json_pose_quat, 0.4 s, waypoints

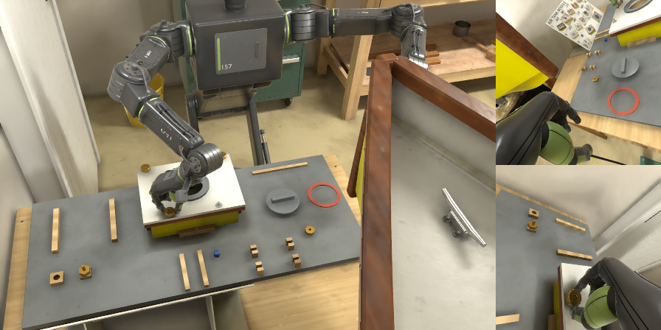R 536 -297 131, 1 0 -100, -52 -85 0, 9, tips 10 30 124, 15 63 125, 7 45 63, -10 43 56, -22 42 51. L 497 297 190, 1 0 -100, -69 73 -1, 22, tips 15 -21 124, 15 -73 125, 7 -43 74, -10 -40 66, -21 -39 60. Base. Camera 1373 -309 1095, -69 18 -70, 25 97 1
{"right": {"position": [0.536, -0.297, 0.131], "rotation": [0.000, -0.962, 0.271, -0.005], "gripper": 0.009, "thumb": [0.010, 0.030, 0.124], "index": [0.015, 0.063, 0.125], "middle": [0.007, 0.045, 0.063], "ring": [-0.010, 0.043, 0.056], "little": [-0.022, 0.042, 0.051]}, "left": {"position": [0.497, 0.297, 0.190], "rotation": [0.003, -0.368, 0.930, -0.003], "gripper": 0.022, "thumb": [0.015, -0.021, 0.124], "index": [0.015, -0.073, 0.125], "middle": [0.007, -0.043, 0.074], "ring": [-0.010, -0.040, 0.066], "little": [-0.021, -0.039, 0.060]}, "base": [0.000, 0.000, 0.000]}

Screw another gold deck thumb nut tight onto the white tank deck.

{"right": {"position": [0.539, -0.298, 0.131], "rotation": [-0.001, -0.914, 0.405, -0.005], "gripper": 0.000, "thumb": [0.021, 0.045, 0.120], "index": [0.016, 0.053, 0.122], "ring": [-0.011, 0.043, 0.055]}, "left": {"position": [0.498, 0.296, 0.190], "rotation": [0.003, -0.368, 0.930, -0.002], "thumb": [0.015, -0.020, 0.124], "ring": [-0.010, -0.041, 0.065]}}
